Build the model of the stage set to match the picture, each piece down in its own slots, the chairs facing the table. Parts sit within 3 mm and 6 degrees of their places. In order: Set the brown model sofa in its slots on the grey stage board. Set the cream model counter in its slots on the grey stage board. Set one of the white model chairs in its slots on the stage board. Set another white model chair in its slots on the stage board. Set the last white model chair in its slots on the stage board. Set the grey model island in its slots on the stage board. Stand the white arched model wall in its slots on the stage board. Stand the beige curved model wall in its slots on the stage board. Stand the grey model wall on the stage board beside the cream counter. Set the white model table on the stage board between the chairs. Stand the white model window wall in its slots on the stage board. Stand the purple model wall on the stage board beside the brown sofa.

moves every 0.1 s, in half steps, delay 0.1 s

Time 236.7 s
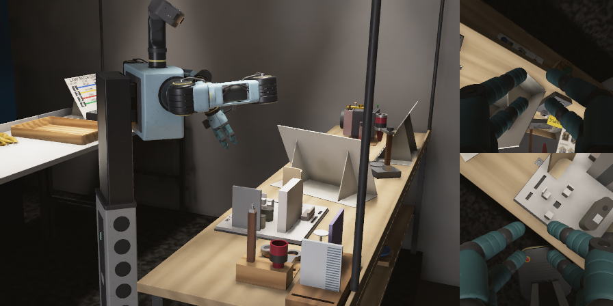C515 R501631790544589512528499404022t518481631i519519631m481519631r481481631e530571728 L493631868537593507476502597019t519517631i519482631m481483631r481517631e399575877

hold
hold
hold
hold
hold
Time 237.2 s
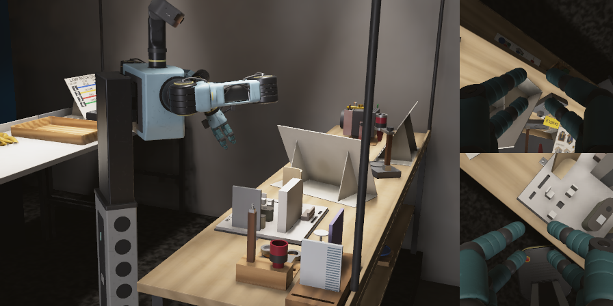C515 R501631791544589512529499404022t518481631i519519631m481519631r481481631e530571730 L491631869537593507475502597019t519517631i519482631m481483631r481517631e395575877

R500486488496494500500t500491500i500509500m500509500r500491500 L498492496499512503500
R506474474488488500500t500479500i500521500m500521500r500479500 L501484497497526504500
R520468448479478503500 L507474496497546506500
R534472424470470503500 L516470496495564507500
R552482403463462504500 L528472494494576506500
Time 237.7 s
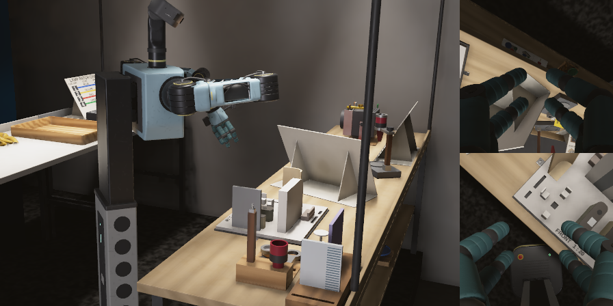C515 R502628787543590510535493407057t518462631i519536631m481536631r481464631e531569728 L491629869535594501489503599019t519517631i519482631m481483631r481517631e396575877

R565490387457456505500 L537480493493582504500
R577500378455452509500m500501500r500499500 L544488492490584499500
R582506375453448510500 L546494493490586494500
R587512375452448513500 L546498493488586491500
R588514378453448514500 L547502495488586486500
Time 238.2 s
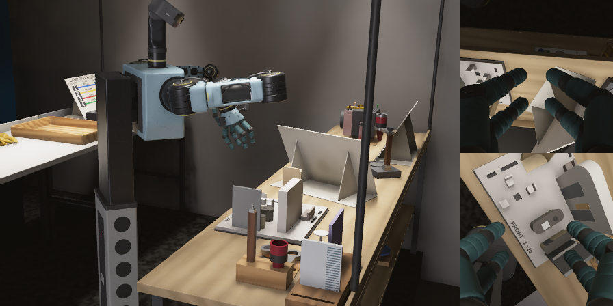C515 R516627766538593497562473426063t518460631i519539631m481540631r481460631e535566705 L499626868528593478542509591019t519517631i519482631m481483631r481517631e405576880

R593520383454448516500 L547504495486584483500
R598522387455448518500 L547508495486582478500
R604524390456448520500 L546510493484580475500
R605528392456448520500 L545510494482576471500e570514498
R610530396457448521500 L538508495485564472500
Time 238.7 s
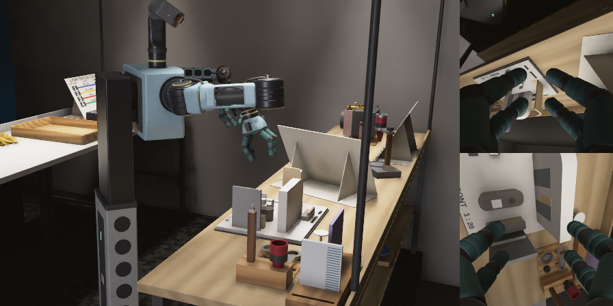C515 R534631744531593482585465462063t518460631i519539631m481540631r481460631e531567681 L508628867520587455584508554019t519517631i519482631m481483631r481517631e419579881

R612534400458446523500 L529506495487550475500
R615536405460446527500 L519504497493532483500
R615540410460448527500
R614548412461448528500e501504502
R610554414462450530500e508506514
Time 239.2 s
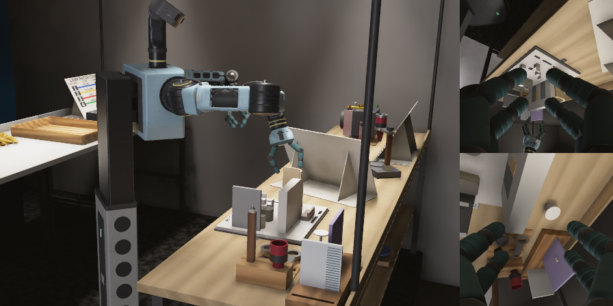C515 R555638726524591467597475502063t518460631i519539631m481540631r481460631e527570671 L513629866517581444596500529019t519517631i519482631m481483631r481517631e428581881

R600562420466452530500
R585568426470456528500 L497498499
R564580433477466520500
R545590437484476513500
R532596441
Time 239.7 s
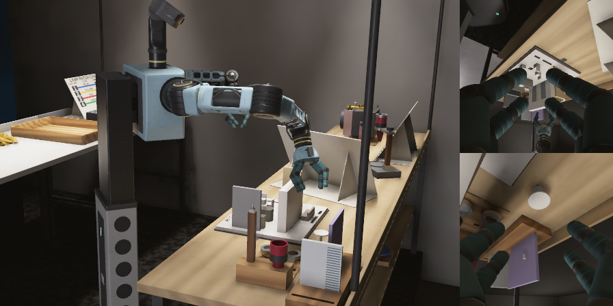C515 R572650712518587455595497533063t518460631i519539631m481540631r481460631e528572674 L513629866517581444596500528019t519517631i519482631m481483631r481517631e428581881

R524596444495492503500
R519584451
R515568460
R508544473
R503524485
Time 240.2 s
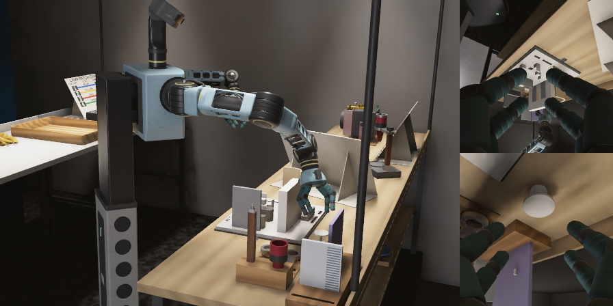C515 R577667703518586453593501537063t518460631i519540631m481540631r481460631e529579675 L513629866517581444596500528019t519517631i519482631m481483631r481517631e428581881

hold
hold
hold
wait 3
R498500501 L496500500
hold
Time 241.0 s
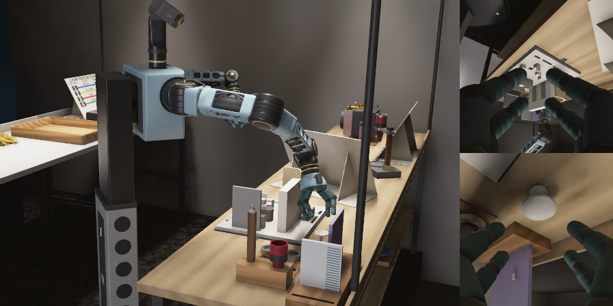C515 R577669701518586453593500537063t518460631i519540631m481540631r481460631e529580675 L513629866517581444596500528019t519517631i519482631m481483631r481517631e428581881

hold
hold
hold
R503516494
R507536487502498499500
R511554478
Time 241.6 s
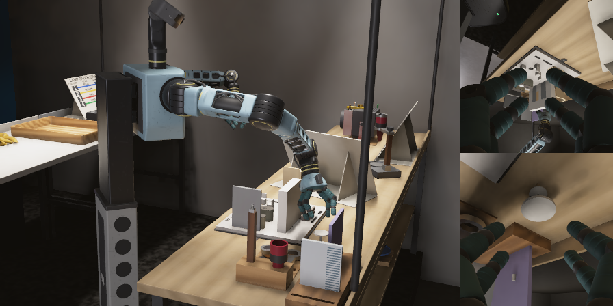C515 R578670701518586453593500537063t518460631i519540631m481540631r481460631e529580676 L512629866517581444596500528019t519517631i519482631m481483631r481517631e428581881

R512560473 L499498498
R512554473
R510544476
R505528484
hold
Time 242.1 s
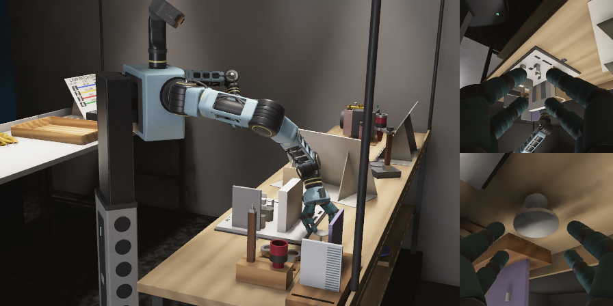C515 R580680697519587454593500538063t518460631i519540631m481540631r481460631e529585677 L513629866517581444596500528019t519517631i519482631m481483631r481517631e428581881

hold
hold
hold
Rt500506500i500494500m500494500r500506500
Rt500513500i500488500m500488500r500512500
Ri500488500m500488500r500512500
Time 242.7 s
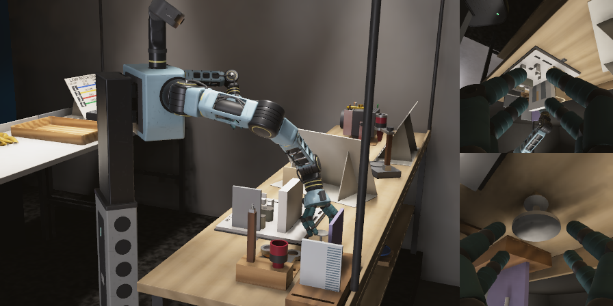C515 R580681696519587454593500538059t518463631i519537631m481538631r481462631e529586678 L512629866517581444596500528019t519517631i519482631m481483631r481517631e428581881

Rt500502500i500497500m500497500r500503500
Rt500504499i500491498m500493498r500508498
Rt500509498i500483496m500486496r500514496
R497496499t500513497i500480495m500482495r500518495
R497480499
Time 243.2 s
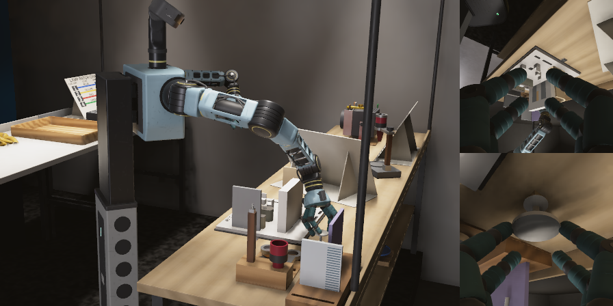C515 R580681696519587454593500538045t518469630i519530631m481523629r481478629e529586678 L512629866517581444596500528019t519517631i519482631m481483631r481517631e428581881

R497456499t500516497i500478495m500489498r500511498
R499424498m500494499r500506499
R498398501500498500500t500515497m500497500r500503500
R493384508500492500500t500512498i500480495m500503501r500497501
R486380519500482500500t500508499i500484497m500507503r500493503e482448462 Le504498500
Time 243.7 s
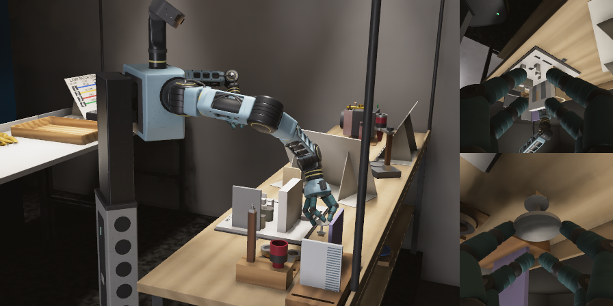C515 R580670697520587454592499539044t518471630i519531631m481510626r481490626e528581674 L513629866517581444596500528019t519517631i519482631m481483631r481517631e428581881

R474378539498468501500t500506499i500487498m500510503r500490503e483450468
R461380562498458501500t500505500i500489499m500510503r500490503e484452475
R449384582498450501500i500490499
R440390599498448501500t500507499i500487498m500502500r500498500
R434402609498446501500t500510498i500485497m500497499r500504499
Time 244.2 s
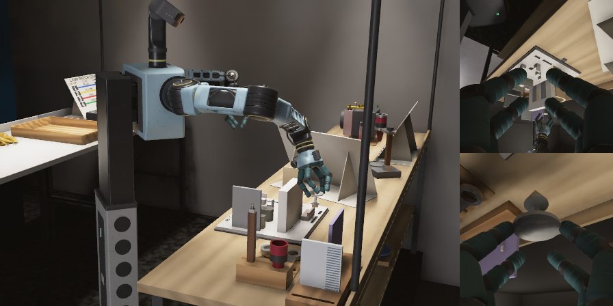C515 R575648707530587460581499559045t518470631i519531632m481521630r481479630e524572667 L512629866517581444596500528019t519517631i519482631m481483631r481517631e428581881

R430414618498446501500t500511497i500483496m500494498r500506498
R425432625498446501500
R422450632500444500500t500510498m500497499
R420476637500444500500t500509498i500485496m500501500r500499500e534474579
R418498638500444500500t500508499i500486497r500498501
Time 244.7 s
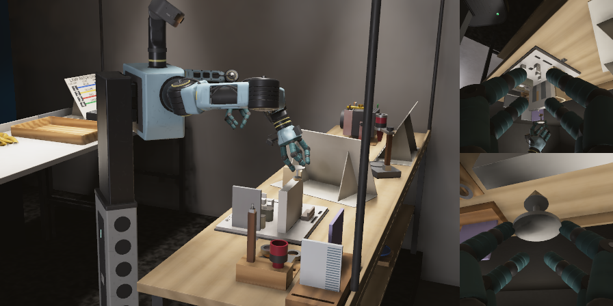C515 R562633730542586473555499583044t518471631i519531632m481516628r481484628e526566671 L512629866517581444596500528019t519517631i519482631m481483631r481517631e428581881

R420526637500444500500m500503501r500497501
R422546632501444502500
R425568625501444502500m500501500
R428584619501444502500
R432600613501444502500i500485497m500499500r500501500
